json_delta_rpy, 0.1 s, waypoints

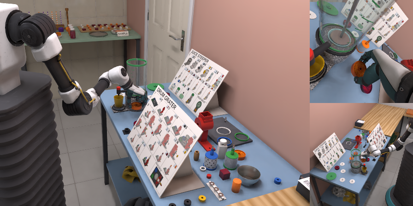R 470 -410 77, 1 0 -100, 63 -77 1, 50, tips 15 13 124, 24 78 126, 6 78 125, -9 40 58, -21 40 53. Base. Camera -923 -819 822, 87 19 -45, 24 -97 4

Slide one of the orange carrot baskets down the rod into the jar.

{"arm": {"position": {"x": 1.3, "y": -10.6, "z": 82.2}, "rotation": {"roll": 0.1, "pitch": 0.4, "yaw": 1.0}, "grip": 0.37, "thumb": {"thumb_x": 0.9, "thumb_y": 14.4, "thumb_z": -1.5}, "index": {"index_x": -0.9, "index_y": -9.0, "index_z": -1.0}, "middle": {"middle_x": 0.0, "middle_y": -6.8, "middle_z": -1.3}, "ring": {"ring_x": -0.5, "ring_y": 0.9, "ring_z": -1.7}, "little": {"little_x": 0.4, "little_y": -0.1, "little_z": 0.1}}, "base": {"forward": 0.4, "left": 0.4, "turn_left": 0.0}}
